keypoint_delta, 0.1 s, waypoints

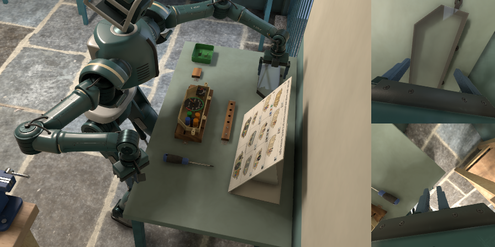R -146 1105 743, 0 100 0, -75 0 -66, 19. L 447 1211 1441, 0 100 -1, 98 0 -20, 110. Base. Camera 1256, 2 74 68, 100 -3 0

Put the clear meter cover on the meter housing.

R500500501501500498500499499 L490504495500500499501500501 B500500500
